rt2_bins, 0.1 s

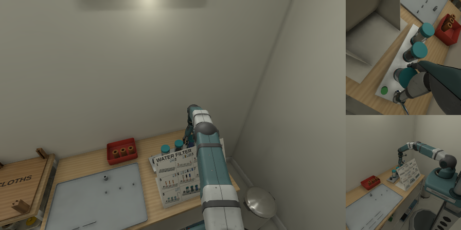R 675 -244 141, -8 -60 -80, 11 79 -60, 96, tips 12 20 128, 25 130 111, 4 145 110. Base. Camera 22 146 940, 74 -25 -62, -32 -95 0

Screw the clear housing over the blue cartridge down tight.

0 133 130 127 128 128 174 0 128 128 128 128 128 128 128 128 128 128 128 128
